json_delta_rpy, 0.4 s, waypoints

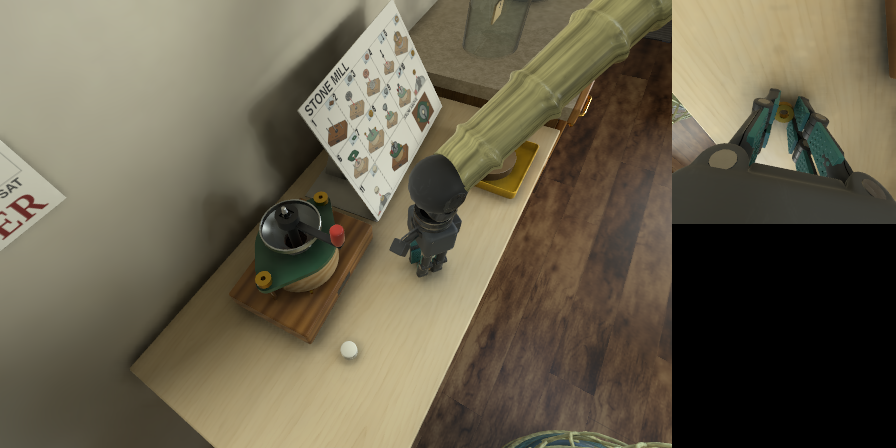R 650 -165 20, -1 0 -100, 81 -58 0, 21. Camera 526 183 675, 41 -41 -82, -80 -58 -12

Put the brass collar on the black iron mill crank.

{"arm": {"position": {"x": 57.3, "y": 34.0, "z": 122.8}, "rotation": {"roll": 0.0, "pitch": 0.3, "yaw": 15.6}, "grip": 0.14}}
